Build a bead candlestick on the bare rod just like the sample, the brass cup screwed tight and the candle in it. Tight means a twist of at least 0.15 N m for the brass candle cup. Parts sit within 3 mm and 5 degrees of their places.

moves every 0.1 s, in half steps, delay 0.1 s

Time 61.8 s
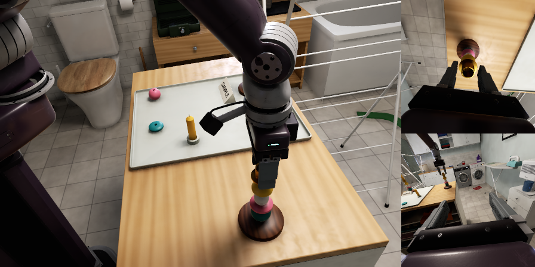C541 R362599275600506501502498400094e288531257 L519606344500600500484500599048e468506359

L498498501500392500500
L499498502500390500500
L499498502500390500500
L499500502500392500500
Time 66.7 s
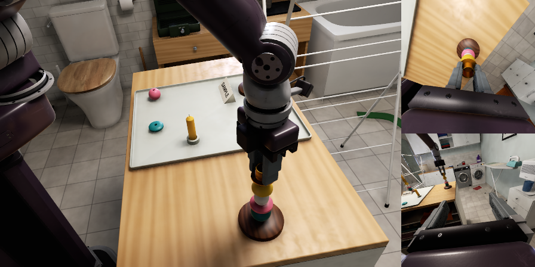C541 R362599275600506501502498400094e288531257 L519606344500600500539500408027e468507360

L499508502498566499500
hold
hold
hold
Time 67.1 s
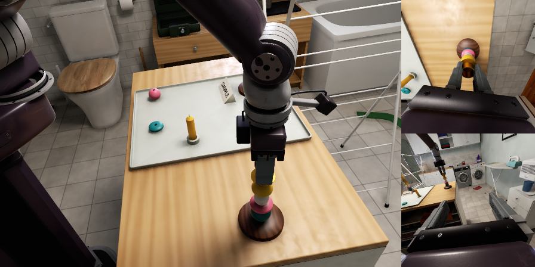C541 R362599275600506501502498400094e288531257 L519606344500600500491500400027e468507359

L499504502
L499500502500500500520
L499498502
hold
L499498502498500499500
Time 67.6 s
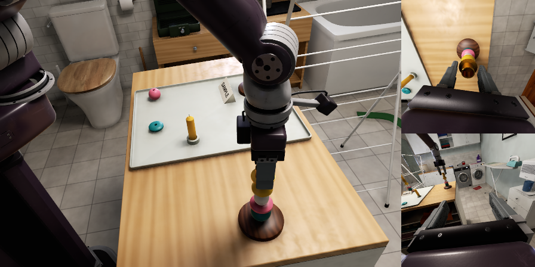C541 R362599275600506501502498400094e288531257 L519606344500600500491500400047e468507359

L499498502498492499500
L498500501500456500500
L498500501500414500500
L499498502500394500500
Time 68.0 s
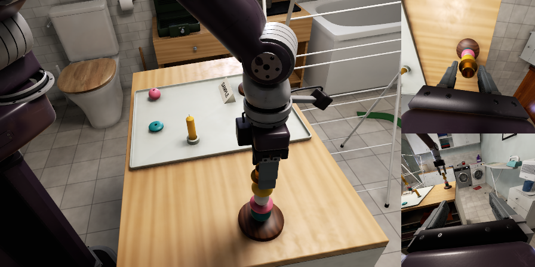C541 R362599275600506501502498400094e288531257 L519606344500600500514500401047e468507360

L499498502500392500500
L499498502499392502500
L499498502499392502500
L499498502502390501500
